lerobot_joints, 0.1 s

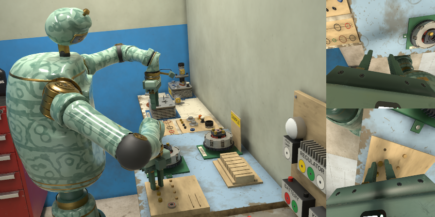R joints 72 51 -95 129 93 -98 -10, 331 -191 877, 1 0 -100, 87 50 1, 23. L joints 102 55 -93 125 129 -109 85, 388 221 1045, 0 0 -100, -34 -94 0, 45. Torso joints 352. Base. Camera 242 -1300 1519, 11 94 -31, 99 -14 -7
{"right_j1.pos": 72.0, "right_j2.pos": 51.2, "right_j3.pos": -94.9, "right_j4.pos": 129.1, "right_j5.pos": 92.6, "right_j6.pos": -98.0, "right_j7.pos": -9.6, "right_grip.pos": 21, "left_j1.pos": 102.5, "left_j2.pos": 55.1, "left_j3.pos": -93.1, "left_j4.pos": 124.9, "left_j5.pos": 129.2, "left_j6.pos": -109.1, "left_j7.pos": 84.7, "left_grip.pos": 41, "t1.pos": 352.5, "forward.pos": 0.0, "left.pos": 0.0, "turn_left.pos": 0.0}

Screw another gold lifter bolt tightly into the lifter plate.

{"right_j1.pos": 72.0, "right_j2.pos": 51.1, "right_j3.pos": -94.9, "right_j4.pos": 129.0, "right_j5.pos": 92.6, "right_j6.pos": -98.0, "right_j7.pos": -9.6, "right_grip.pos": 0, "left_j1.pos": 102.5, "left_j2.pos": 55.1, "left_j3.pos": -93.1, "left_j4.pos": 124.9, "left_j5.pos": 129.2, "left_j6.pos": -109.2, "left_j7.pos": 84.7, "left_grip.pos": 41, "t1.pos": 352.5, "forward.pos": 0.1, "left.pos": 0.1, "turn_left.pos": 0.0}
